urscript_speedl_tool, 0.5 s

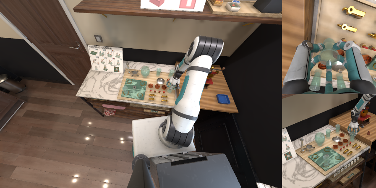R 324 819 568, 0 100 0, -68 0 73, 49, tips 0 -32 146, 30 -10 146, 19 26 146, -19 26 146, -31 -10 146. Base. Camera 1792, 0 86 50, 100 0 0

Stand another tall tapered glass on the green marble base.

speedl(in_tool([0.143, 0.096, -0.076, 0.00, 0.00, 0.00]), a=5)
rq_move(200)
set_thumb([0.000, 0.000, 0.000])
set_index([0.000, 0.000, 0.000])
set_middle([0.000, 0.000, 0.000])
set_ring([0.000, 0.000, 0.000])
set_little([0.002, -0.001, 0.000])
set_base([0.000, 0.000, 0.000])
